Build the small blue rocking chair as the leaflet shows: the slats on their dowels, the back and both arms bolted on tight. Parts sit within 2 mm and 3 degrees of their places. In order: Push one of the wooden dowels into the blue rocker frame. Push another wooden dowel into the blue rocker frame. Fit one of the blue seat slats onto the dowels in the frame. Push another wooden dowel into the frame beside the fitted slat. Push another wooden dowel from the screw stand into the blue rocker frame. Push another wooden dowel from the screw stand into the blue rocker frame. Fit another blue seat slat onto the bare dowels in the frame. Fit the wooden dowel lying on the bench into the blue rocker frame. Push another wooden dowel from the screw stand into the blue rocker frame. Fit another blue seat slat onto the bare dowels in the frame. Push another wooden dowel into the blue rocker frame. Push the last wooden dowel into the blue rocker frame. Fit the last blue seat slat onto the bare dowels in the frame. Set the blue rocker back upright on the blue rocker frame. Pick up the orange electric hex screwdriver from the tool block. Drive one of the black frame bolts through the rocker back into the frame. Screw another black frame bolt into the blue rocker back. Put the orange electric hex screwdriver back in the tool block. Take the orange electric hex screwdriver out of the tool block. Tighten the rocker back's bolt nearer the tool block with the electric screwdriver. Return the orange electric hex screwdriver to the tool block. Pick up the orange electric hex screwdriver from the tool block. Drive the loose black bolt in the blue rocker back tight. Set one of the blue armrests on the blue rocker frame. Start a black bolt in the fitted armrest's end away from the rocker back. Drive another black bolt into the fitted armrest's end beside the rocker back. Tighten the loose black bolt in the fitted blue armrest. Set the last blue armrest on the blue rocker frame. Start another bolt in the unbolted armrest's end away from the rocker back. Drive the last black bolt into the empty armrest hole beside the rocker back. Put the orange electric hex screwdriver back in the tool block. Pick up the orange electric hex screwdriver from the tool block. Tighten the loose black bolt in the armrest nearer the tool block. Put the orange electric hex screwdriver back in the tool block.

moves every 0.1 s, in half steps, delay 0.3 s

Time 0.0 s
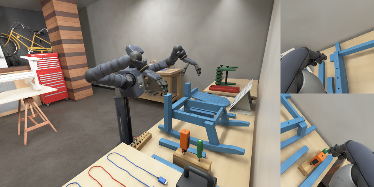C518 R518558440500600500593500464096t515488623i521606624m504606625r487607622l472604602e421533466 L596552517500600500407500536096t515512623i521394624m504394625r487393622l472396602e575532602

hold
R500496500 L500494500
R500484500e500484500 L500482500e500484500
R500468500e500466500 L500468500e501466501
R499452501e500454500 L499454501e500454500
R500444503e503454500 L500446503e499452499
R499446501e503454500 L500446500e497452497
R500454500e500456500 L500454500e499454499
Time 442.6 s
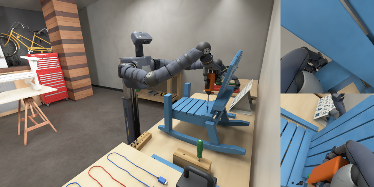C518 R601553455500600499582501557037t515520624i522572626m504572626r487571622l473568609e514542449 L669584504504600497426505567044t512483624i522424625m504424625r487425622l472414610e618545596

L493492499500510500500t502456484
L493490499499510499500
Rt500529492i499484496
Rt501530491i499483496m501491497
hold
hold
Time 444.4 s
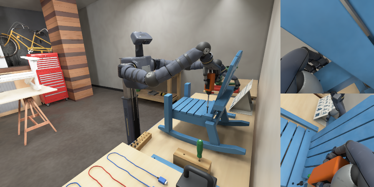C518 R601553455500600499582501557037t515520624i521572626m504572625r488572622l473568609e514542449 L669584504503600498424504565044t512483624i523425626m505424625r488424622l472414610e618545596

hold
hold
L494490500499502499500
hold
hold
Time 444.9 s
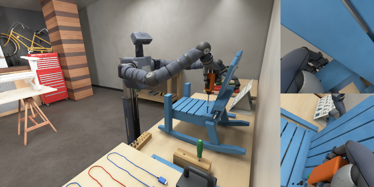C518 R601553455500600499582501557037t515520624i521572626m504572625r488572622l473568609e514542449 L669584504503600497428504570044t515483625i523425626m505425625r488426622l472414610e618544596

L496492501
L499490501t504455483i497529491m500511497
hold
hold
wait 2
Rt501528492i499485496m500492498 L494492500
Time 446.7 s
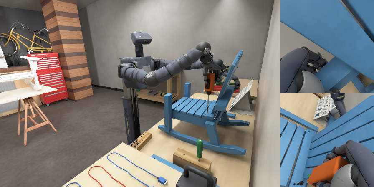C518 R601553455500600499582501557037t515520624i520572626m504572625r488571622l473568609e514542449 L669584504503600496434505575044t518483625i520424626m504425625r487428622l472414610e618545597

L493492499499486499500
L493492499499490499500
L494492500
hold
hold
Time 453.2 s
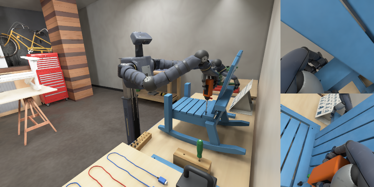C518 R600563457501600499582500557036t515521624i522572625m504572625r487572622l473568609e511549448 L669583505505600496430506571044t515483624i521423625m504425626r487426622l472414610e618545598

hold
hold
R497510497
R497504497
R496502499
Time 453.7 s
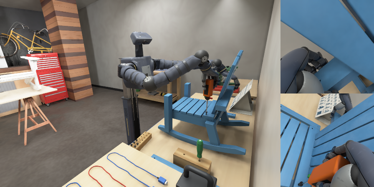C518 R600563457501600499582500557036t515521624i522572626m504572625r487572622l473568609e511549448 L669583505505600496430506571044t515483624i521423625m504425626r487426622l472414610e618545598

hold
Rt502531490
hold
hold
R496490499
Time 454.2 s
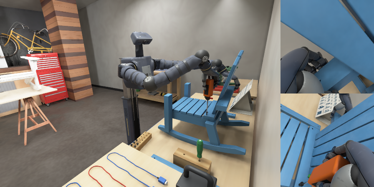C518 R600563457500600499582501557036t515521624i522572626m504572625r487572622l473568609e511548448 L669583505505600496430506571044t515483624i521423625m504425626r487426622l472414610e618545598

R496476499
R496464501
R496460504t502530491m500491497
R496460504
R494460503
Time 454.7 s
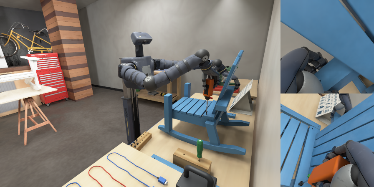C518 R600561456500600499582501557036t515521624i522572626m504572625r487572622l473568609e512546448 L669584504505600496430506571044t515483624i521423625m504425626r487426622l472414610e618545598

R496474501
R496488501t501529491i499484495
hold
hold
Rt501530491i499483496 L492492500
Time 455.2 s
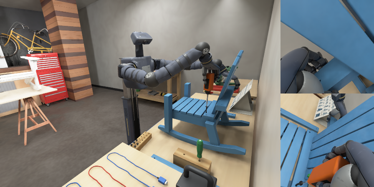C518 R601553457500600499582501557037t515521624i522572626m504572625r487572622l473568609e514542449 L669583505505600496430506571044t515483624i521423625m504425626r487426622l472414610e618545598

Rt501532490i499482496m500490497
L494492503499516499500
L496492504497528497500
L493492501497522497500
Rt501530491i500483495m500491497 L490492496e501494501
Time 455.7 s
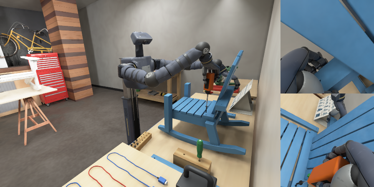C518 R600553457500600499582501557036t515521624i521572626m504572625r487571622l473568609e514542449 L669583505505600496431506572044t516483624i521423625m504425626r487426622l472414610e618545598

L489490494t493457483m501511496r501507498
L490490499499504499500
L493492501499494499500t492456483
L497492506497484497500
L499490507497488497500
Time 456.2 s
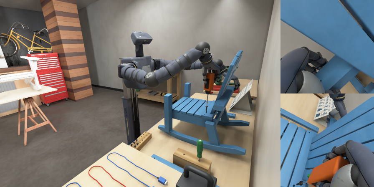C518 R600553457500600499582501557036t515521624i521572625m503572625r487571622l473568609e514542449 L669584504504600495438506578044t519483624i520423625m504425625r487428622l472414610e618545598

L499490504
Lt496457484m501512496r501508498
hold
hold
hold
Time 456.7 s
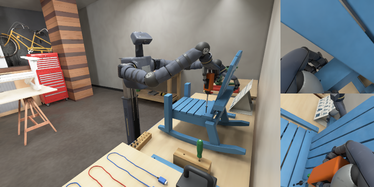C518 R600553457500600499582501557036t515521624i521572625m503572625r487571622l473568609e514542449 L669584504505600496431507572044t515483624i521423625m504425625r487426622l472414610e618545598

R487504504499500499500
R479512507
R482510504500500497500
R490502501
R496498501
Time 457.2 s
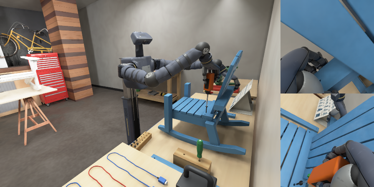C518 R600554457500600498582501557036t515521624i521572625m503572625r487571622l473568609e512544448 L669584505505600495431507572044t515483624i521423625m504424625r487426622l472414610e618545598

hold
hold
hold
R496496501
R496498501
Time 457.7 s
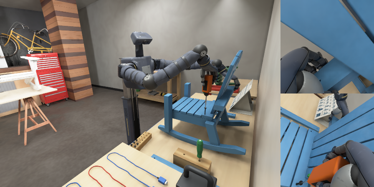C518 R598556457501600499582500557036t515521624i522572625m503572625r487571622l473568609e511546447 L669584505505600495431507572044t515483624i521423625m504424625r487426622l472414610e618545598

R496500501
R496502501t500531491m501491497r501495498
R496504501
R494504500
R494502500
Ri499484496r501496499
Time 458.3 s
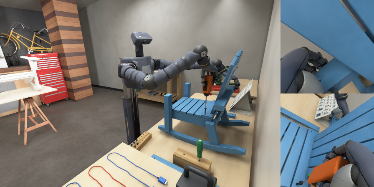C518 R599557457501600499582500557037t515520624i522572625m504572625r487571622l473568609e511546447 L669584505505600495431507572044t515483624i521423625m504424625r487426622l472414610e618545598

hold
hold
R494504500 Lt498457484i499530491r501508498
R493512501
R492516500
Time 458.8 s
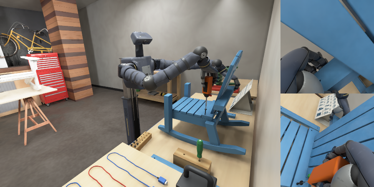C518 R599558457501600499582500557037t514520624i521571625m504572625r488572621l473568609e511547447 L669584505505600495431507572044t515483624i521423625m504424625r487426622l472414610e618545598

R493514499
R496516499
R496516501
R494512500
R494512500
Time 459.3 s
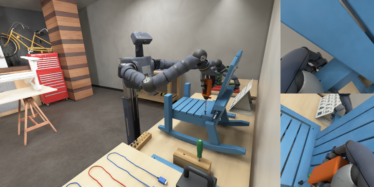C518 R598563457501600499582500557037t514520624i521571625m504572625r488572621l473568609e509550447 L669583505505600495431507572044t515483624i520423625m504424625r487426622l472414610e618545598

R496514499t503531491r500496499
hold
R497514497
Rt503532490i499483496
hold
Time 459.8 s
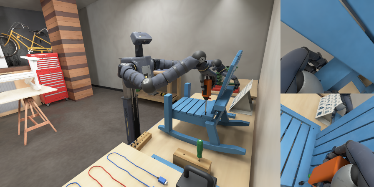C518 R598563457502600498582499557036t514521624i521571625m504572625r488572621l473568609e509551447 L669583505505600495431507572044t515482624i520423625m504424625r487426622l472414610e618545598

hold
R497506497
R496500499
R496498499
hold
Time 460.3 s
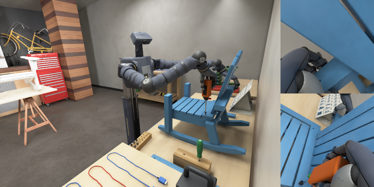C518 R598564457502600499582499557036t514521624i521572625m504572625r488572621l473568609e509551447 L669583505505600495431507572044t515482624i520423625m504424625r487426622l472414610e618545598

hold
hold
hold
hold
hold
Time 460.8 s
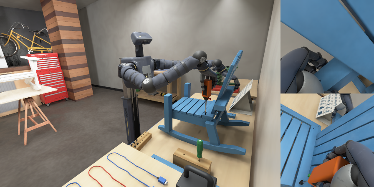C518 R598563457501600499582500557036t514521624i521572625m504572625r488572621l473568609e509551447 L669583505505600495431507572044t515482624i520423625m504424625r487426622l472414610e618545598

hold
hold
hold
hold
R500506503
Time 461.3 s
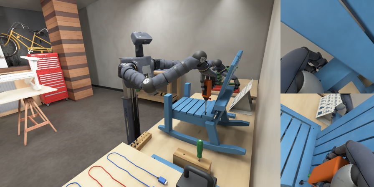C518 R598564457501600499582500557036t514521624i521572625m504572625r488572621l473568609e509551447 L669583505505600495431507572044t515482624i520423625m504424625r487426622l472414610e618545598

R503514503
R500516503
R499516501499500501500
R499516499
L497496494
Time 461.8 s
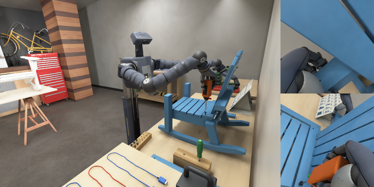C518 R599564458502600498582499557036t514521624i521572625m504572625r488572621l473568609e510551447 L669583505505600495431507572044t515482624i520423625m504424625r487426622l472414610e618545598

hold
R497516497t504532489i499482495
hold
hold
R497516497
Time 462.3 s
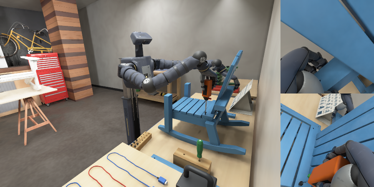C518 R599564458502600498582500557036t514521624i521572625m504572625r488572621l473568609e510551448 L669583505505600495431507572044t515482624i520423625m504424625r487426622l472414610e618545598

R497516497t503533489i500481495m500490497
R497516497t503534489i500480495
hold
R497516497
hold
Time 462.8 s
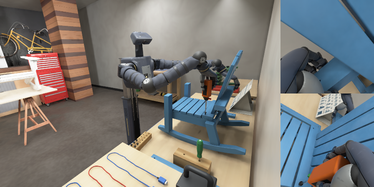C518 R599564458502600498582500557036t515521624i521572625m504572625r488572621l473568609e510551448 L669583505505600495431507572044t515482624i520423625m504424625r487426622l472414610e618545598

R497516497
Rt502533489
R497516497
hold
R497516497
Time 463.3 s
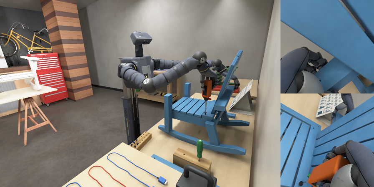C518 R599565458502600498582500557036t515521624i521572625m504572625r488572621l473568609e510551448 L669583505505600495431507572044t515482624i520423625m504424625r487426622l472414610e618545598

R497518497
hold
hold
hold
hold
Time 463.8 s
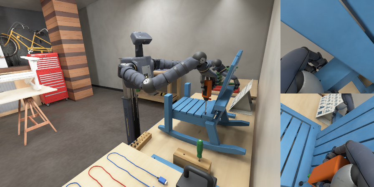C518 R599565458502600498582500557036t515521624i521572625m504572625r488572621l473568609e510551448 L669583505505600495431507572044t515482624i520423625m504424625r487426622l472414610e618545598

R497518497 Lt498457484i501530491m500512496r500507498
hold
hold
hold
R499518496
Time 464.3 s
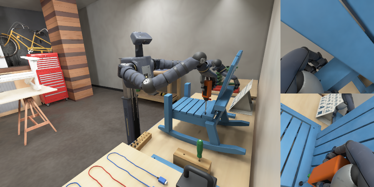C518 R599565458502600498582500557036t515521624i521572625m504572625r488572621l473568609e510552448 L669583505505600495431507572044t515482624i521423626m504424625r487426622l472414610e618545598

hold
hold
R497518497
hold
hold
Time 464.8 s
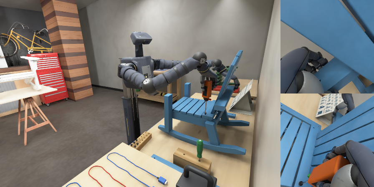C518 R599565458502600498582500557036t515521624i521572625m504572625r488572621l473568609e510552448 L669583505505600495431507572044t515482624i521423626m504424625r487426622l472414610e618545598

R497518497
hold
R497518497
hold
R497518497
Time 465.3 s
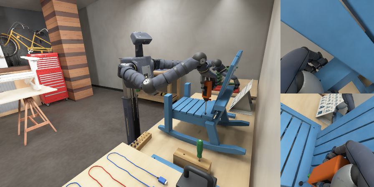C518 R599566458502600498582500557036t515521624i521572625m504572625r488572621l473568609e509552448 L669583505505600495431507572044t515482624i521423626m504424625r487426622l472414610e618545598

hold
R497518497
hold
hold
R499518496
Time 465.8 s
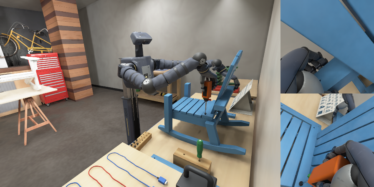C518 R599566458502600498582500557036t515521624i521572625m504572625r488572621l473568609e509552448 L669583505505600495431507572044t515482624i521423626m504424625r487426622l472414610e618545598

hold
R497518497
hold
R497518497
hold
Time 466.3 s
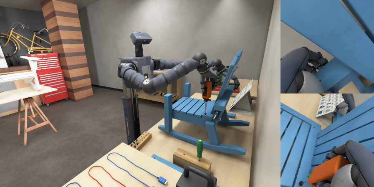C518 R599566458502600498582500557036t515521624i521572625m504572625r488572621l473568609e509552448 L669583505505600495431507572044t515482624i521423626m504424625r487426622l472414610e618545598

hold
R499518496
hold
R497518497
hold
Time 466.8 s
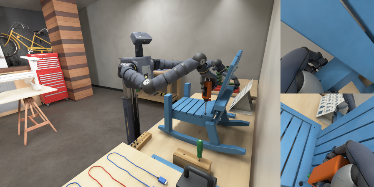C518 R599567458502600498582500557036t515521624i521572625m504572625r488572621l473568609e509552448 L669583505505600495431507572044t515482624i521423626m504424625r487426622l472414610e618545598

R497510497
R497502497
R497500497
hold
hold
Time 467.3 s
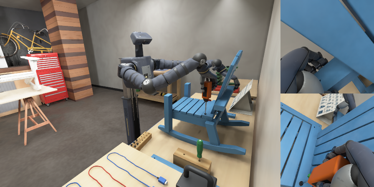C518 R599567458501600498582500557036t515521624i521572625m504572625r488572621l473568609e509552448 L669583505505600495431507572044t515482624i521423626m504424625r487426622l472414610e618545598

Rt502532490r501497500
hold
hold
hold
Rt502531491i499482495
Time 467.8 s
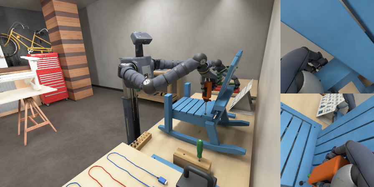C518 R599567458501600498582500557036t515521624i521572626m504572625r488572622l473568609e509552448 L669583505505600495431507572044t515482624i521423626m504424625r487426622l472414610e618545598

Lt499457484
hold
hold
L496494499499500499500
Rm501491497 L496496499499498499500
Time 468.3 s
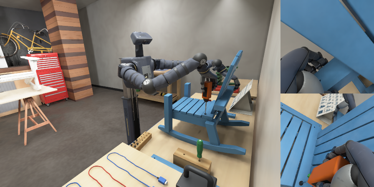C518 R599567458501600498582500557036t515521624i521572625m504572625r488572622l473568609e509552448 L669583505505600495431507572044t515482624i521423626m504424625r487426622l472414610e618545598

hold
L494494497
hold
hold
hold
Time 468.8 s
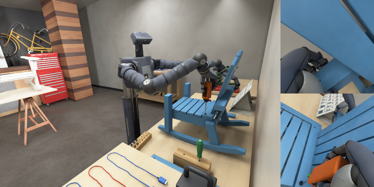C518 R599567458501600498582500557036t515521624i521572625m505572625r488572622l473568609e509552448 L669584505505600496430507571044t515483624i522423626m504424625r487426622l472414610e618545598

hold
hold
hold
hold
Lt501457485r501507499
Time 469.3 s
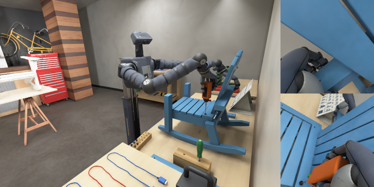C518 R599567458501600498582500557036t515521624i521572625m505572625r488572622l473568609e509552448 L669584505505600496430507571044t515483624i522423626m504424625r487426622l472414610e618545598

hold
R497504500e494498497
R497512500
R496514499
R496516499
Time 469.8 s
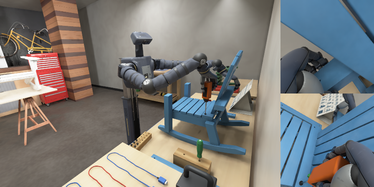C518 R599567458501600498582500557036t515521624i521572625m505572625r488572622l473568609e509552447 L669584505505600496430507571044t515483624i522424626m504424625r487426622l472414610e618545598

Rt503533490i499481495r500496499
hold
hold
R497516497
hold
